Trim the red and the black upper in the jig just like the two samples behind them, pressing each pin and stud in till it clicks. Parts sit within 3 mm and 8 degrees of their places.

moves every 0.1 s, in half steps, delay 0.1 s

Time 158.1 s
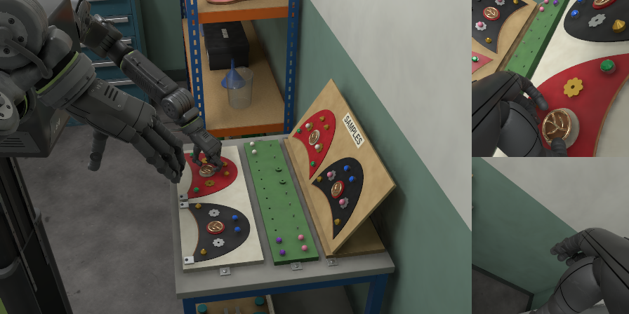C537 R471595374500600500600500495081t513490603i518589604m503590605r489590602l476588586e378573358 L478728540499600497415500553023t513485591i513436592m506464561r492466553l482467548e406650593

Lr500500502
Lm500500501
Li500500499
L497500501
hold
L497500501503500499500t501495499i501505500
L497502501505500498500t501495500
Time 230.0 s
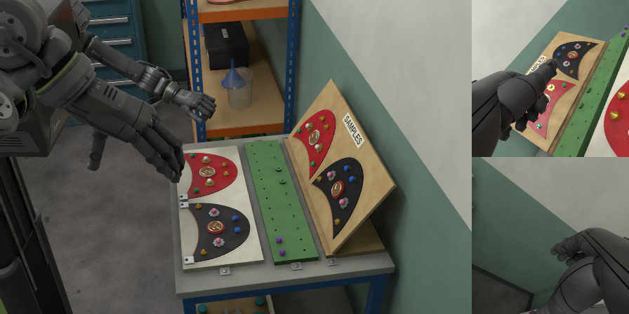C537 R471595374500600500600500495081t513490603i518589604m503590605r489590602l476588586e378573358 L478706562555583486432554550000t554420567i519452571m504452574r490455570l475458560e378642592

L506498452500502500500i500505491m500506490r500505490l500504492
L506498452i500504491m500505490r500504490l500503492
L506500452498504499500i500500501m500500501r500500501l500500501
L506500452t499499500i500500499m500500499r501500500l500500501
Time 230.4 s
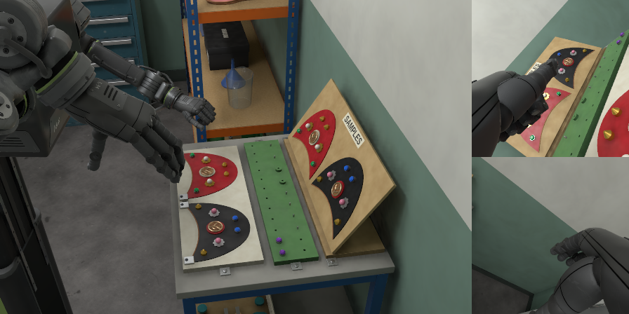C537 R471595374500600500600500495081t513490603i518589604m503590605r489590602l476588586e378573358 L479706554554583485432553551000t554420567i519458559m504459561r490461558l475462550e379645591

L506500452t497498500i500500499m500500499r500500499l501500500
L506502452500502500500t496498500i500500498m500500498r500500498l500500499
L506504452t496498499i500500498m500500497r500500498l500500499
L505508453500504500500i500500497m500500497r500500498l500500499
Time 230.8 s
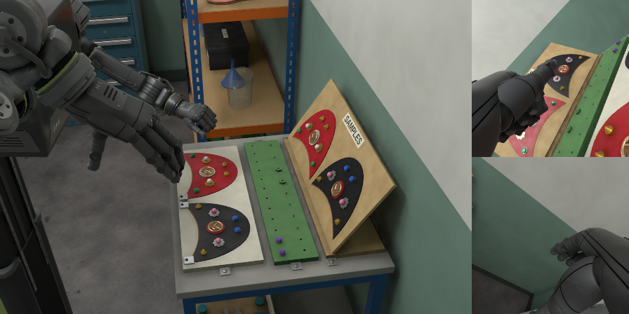C537 R471595374500600500600500495081t513490603i518589604m503590605r489590602l476588586e378573358 L481706546555582484433554551000t551418567i519458559m504458562r490461558l476462552e381649589

L505512453t497499499m500500497r500500498l500500499
L506518456t497499499i500500497m500500496r500500497l500500498
L505522458500502500500i500500497m500500496r500500497
L505526462t498499500i500500497m500500496r500500497
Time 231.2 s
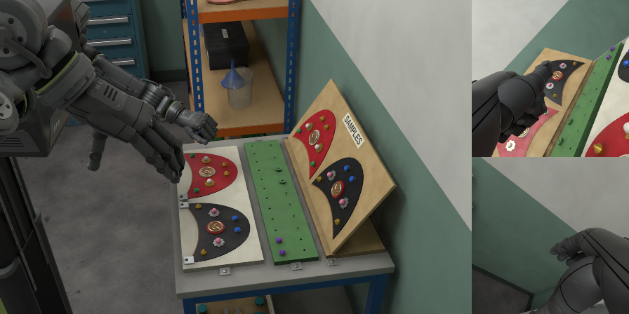C537 R471595374500600500600500495081t513490603i518589604m503590605r489590602l476588586e378573358 L482708538554582484434554553000t547417565i519458555m504458557r490460555l476462550e383654586

L504530464500504500500i500500497m500500497r500500497l500500499
L504536469i500499497m500499497r500500497l500500499
L502540472i501499497m500499497l500500499
L502542477499502502500i501499497m500499497r500499497l500500499
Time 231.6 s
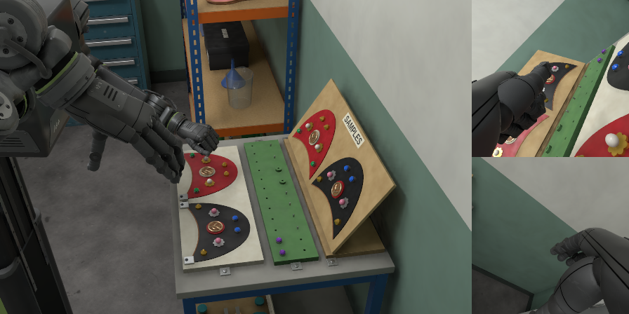C537 R471595374500600500600500495081t513490603i518589604m503590605r489590602l476588586e378573358 L483714532554582483435554554000t546416566i519458552m504458553r490460551l476462549e385660582

L501544480i500499497m500499496l500500499
L501544485500504500500i500499497r500499497l500500499
L499544488i500499497m500499496l500500499
L501540494i500499497r499499497l500500499
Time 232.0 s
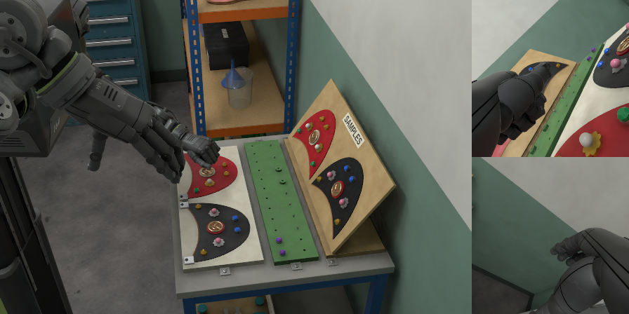C537 R471595374500600500600500495081t513490603i518589604m503590605r489590602l476588586e378573358 L483722528554582482436554554000t546416566i519459550m504459551r490461549l476462547e387664578

L500540496i500499497m500499496r499499497l500500499
L499534497i500499497
L499530497m500499496r500499497l500500499
L498524499r500499497
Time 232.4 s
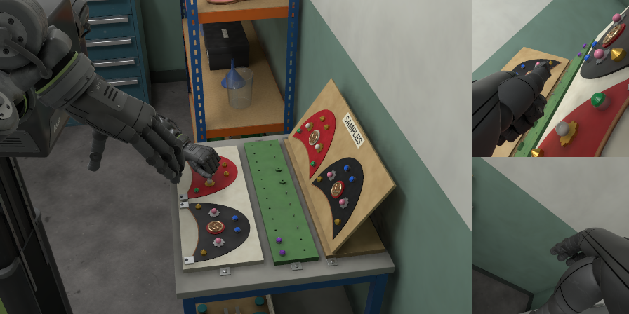C537 R471595374500600500600500495081t513490603i518589604m503590605r489590602l476588586e378573358 L483728527554582481436554555000t546416566i519460548m504461548r489462547l476462546e387668575

L498520499m500499497r500499497l499500499
L499512502m500498497r500499497
L499508502r500499497l500500499
L498506499r500499497
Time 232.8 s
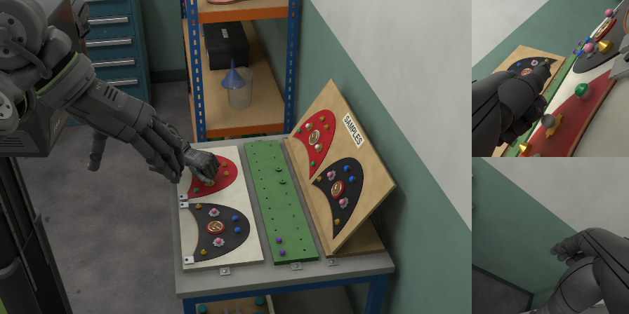C537 R471595374500600500600500495081t513490603i518589604m503590605r489590602l476588586e378573358 L483731527554582482436554555000t546416566i519460548m504462546r490463545l475462545e388669573

L497508496r500499497l500500499
L497512496
L497514496r500499497l500500499
L497518501
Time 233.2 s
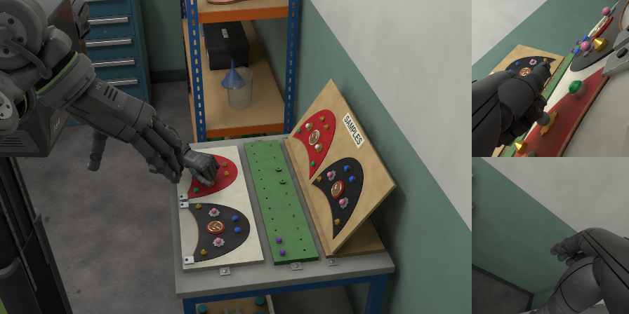C537 R471595374500600500600500495081t513490603i518589604m503590605r489590602l476588586e378573358 L483733526554582481436554555000t546416566i519460548m504462545r490464543l475462544e388670572

L498524504i500499499m500499499r500499499
L498524504
Li501498498m500498498r500498497l500500499
hold
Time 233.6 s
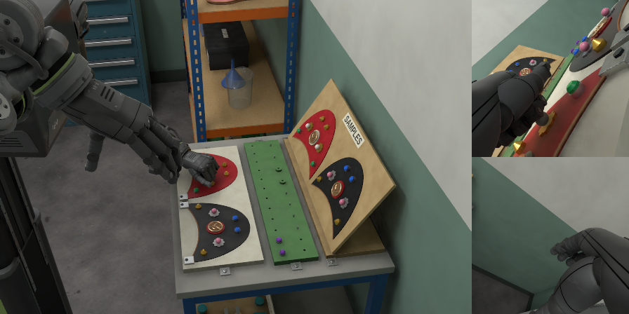C537 R470595374500600500600500495081t513490603i518589604m503590605r489590602l476588586e378573358 L483733526554582481436554555000t546416566i519461548m504462545r490464542l475462544e388670572

hold
L499508502l500500499
L501494498
L504490478500502500500
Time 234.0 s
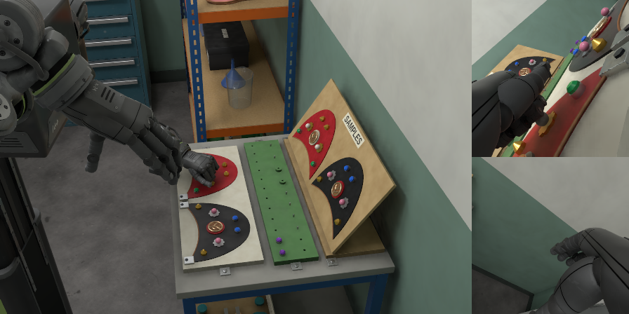C537 R470595374500600500600500495081t513490603i518589604m503590605r489590602l476588586e378573358 L483733526553583482436553555000t546416566i520460548m504462545r490464539l476463543e388669573

L508488453498504499500l500499499
L508488424499506497500i500498499
L511492405499506497500i500499499m500499499r499499501l499500500
L511496396500508500500
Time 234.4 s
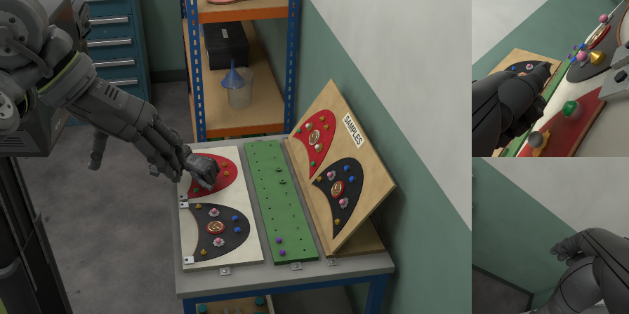C537 R471595374500600500600500495081t513490603i518589604m503590605r489590602l476588586e378573358 L484731518553583480437554556000t546416566i520461547m504462544r490464539l476463542e390672569

L513498397500508500500i500498499m500497499r500498499l500499499
L512500412500508500500r500498498
L510502434500506500500
L506502461
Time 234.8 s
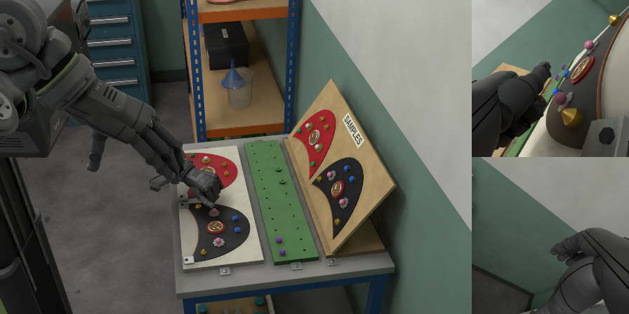C537 R471595374500600500600500495081t513490603i518589604m503590605r489590602l476588586e378573358 L487731501552583478440554559000t546416566i519461547m504462544r490465539l476463542e395677562

L500502482l500500499
L498504495
L495508496
L497512496l499499499
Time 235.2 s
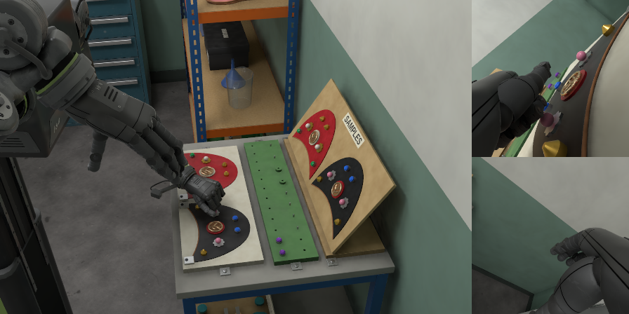C537 R471595374500600500600500495081t513490603i518589604m503590605r489590602l476588586e378573358 L487732497552583478440553560000t546416566i519461547m504462544r490465539l476463541e396678561

L497516496
L498518499
L497524501l500499499
hold
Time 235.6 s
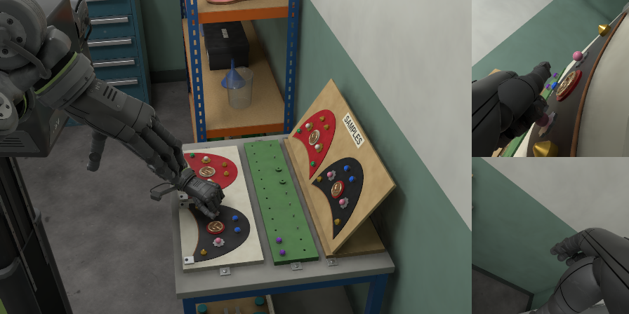C537 R470595374500600500600500495081t513490603i518589604m503590605r489590602l476588586e378573358 L487733496552582477441554560000t546416566i519461547m504462544r490465539l475463541e396678559

hold
Ll500499499
hold
L499524502500500500500
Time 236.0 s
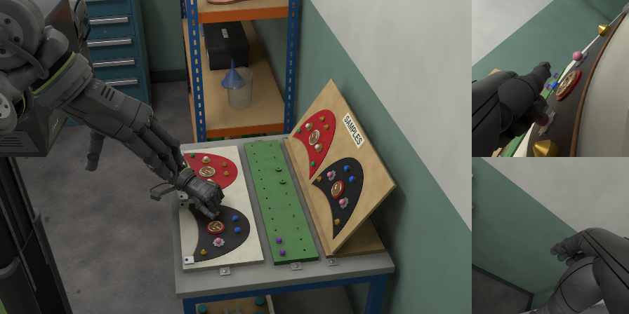C537 R470595374500600500600500495081t513490603i518589604m503590605r489590602l476588586e378573358 L487733496552582477441554560000t546416566i519461547m504462545r490465539l476463541e397678560

Ll500499499
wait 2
L500508500t501500500i500500499m501500500r500500501l500501501
L502490501t504502501i499500515m500501517r501503518l501501515
L502460505t507503501i499486534m500488539r501492538l499489531
L501426512t507503501i500474537m500470544r499469545l498479532
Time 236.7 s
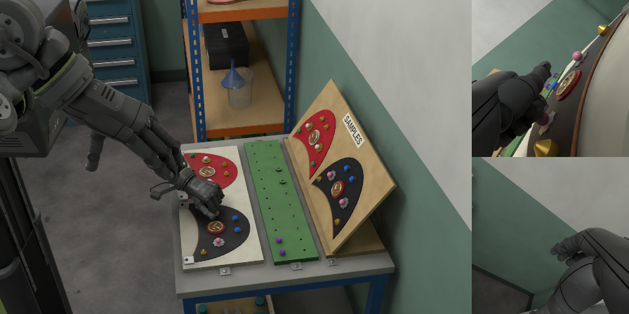C537 R470595374500600500600500495081t513490603i518589604m503590605r489590602l476588586e378573358 L487732496551583477440553560000t548417566i519463555m504465554r490468549l477466549e396678561

L498404532i501470526m500466530r499467531
L492396554i501484508m500479511r499479512l498489506
L487404581500498500500i501492502m500490503r499491502l499494502
L482420600500496500500i500497500
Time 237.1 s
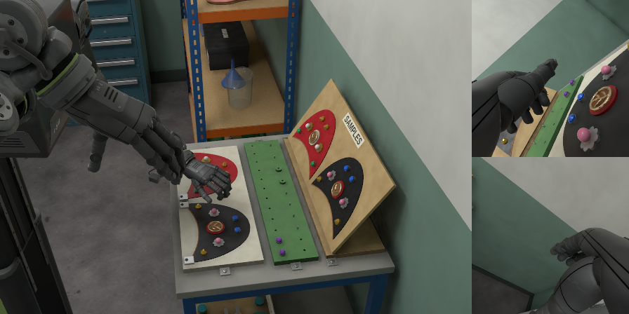C537 R471595374500600500600500495081t513490603i518589604m503590605r489590602l476588586e378573358 L487716502552583478440553560000t554419567i519435588m504433593r489437589l474445576e396669575

L481442616500492500500i500498500
L481460624498492499500
L481476631499492497500
L480486633501492498500
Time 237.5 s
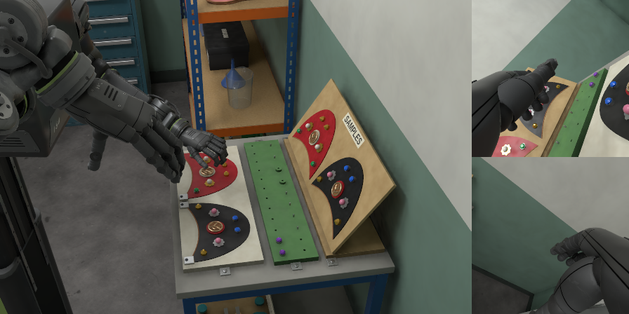C537 R471595374500600500600500495081t513490603i518589604m503590605r489590602l476588586e378573358 L484707522552583479438554557000t554419567i519432588m504429594r489434589l474442577e389656586

L479494634501490498500
L481498635500490500500
L481500635502490501500
L481500635502490501500e467456513
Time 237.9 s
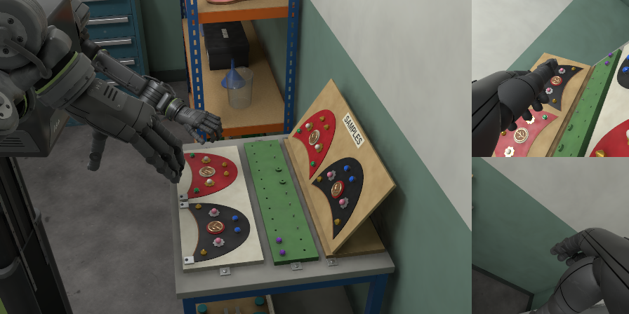C537 R471595374500600500600500495081t513490603i518589604m503590605r489590602l476588586e378573358 L480705544553582481435554554000t554419567i519432588m504429594r489434589l474442577e382646591

L480500626503490499500e471464508
L482502614501490498500e476474504
L486502591500490500500e484484501
L489500568500490500500e487492498
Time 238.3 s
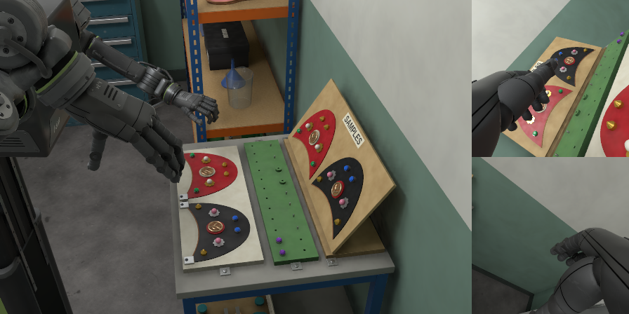C537 R471595374500600500600500495081t513490603i518589604m503590605r489590602l476588586e378573358 L477705565555582485433554550000t554419567i519432588m504429594r489434589l474442577e378640593

L494500539
L496500518
hold
hold
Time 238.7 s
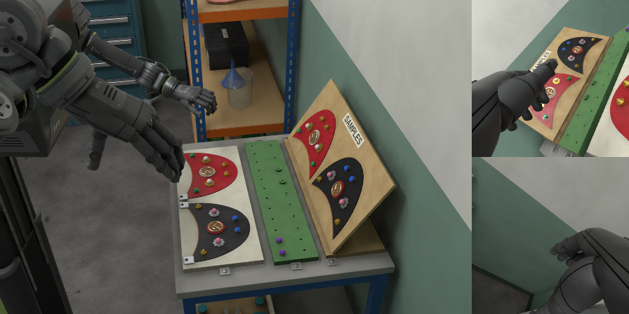C537 R471595374500600500600500495081t513490603i518589604m503590605r489590602l476588586e378573358 L476705572555582486431554548000t554419567i519432588m504429594r489434589l474442577e377640592

hold
L500500500
hold
hold
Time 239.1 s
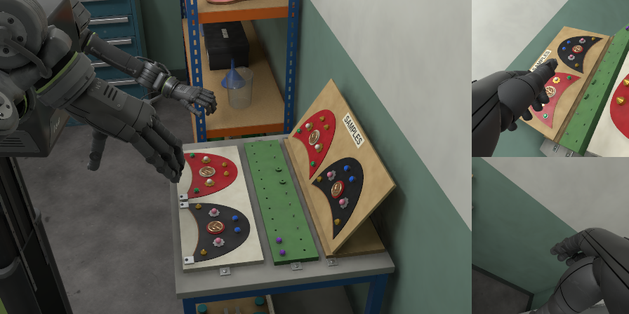C537 R471595374500600500600500495081t513490603i518589604m503590605r489590602l476588586e378573358 L476705572555583487431554548000t554419567i519432588m504429594r489434589l474442577e377640592

hold
hold
hold
hold
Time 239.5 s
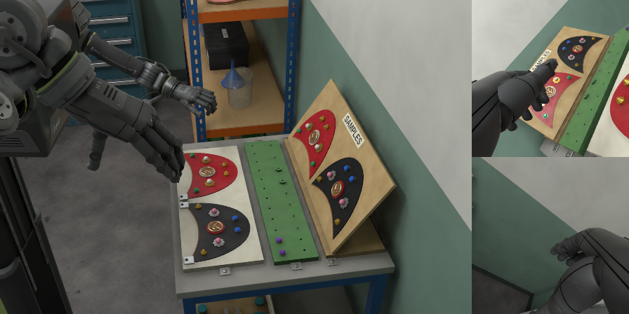C537 R471595374500600500600500495081t513490603i518589604m503590605r489590602l476588586e378573358 L476705572555583487431554548000t554419567i519432588m504429594r489434589l474442577e377640592

done
